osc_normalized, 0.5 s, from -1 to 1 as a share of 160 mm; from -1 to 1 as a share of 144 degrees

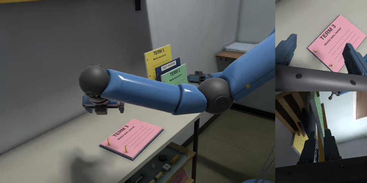R 538 -218 877, 30 89 35, -95 27 15, 16. L 671 392 975, 33 -61 -72, -90 -43 -5, 94. Base. Camera 261 955 1336, 42 -81 -41, -90 -43 -5

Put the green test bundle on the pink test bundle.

[0.057, 0.163, 0.064, 0.000, 0.000, 0.000, 0.65, 0.000, 0.000, 0.000, 0.000, 0.000, 0.000, -1.00, 0.000, 0.000, 0.000]
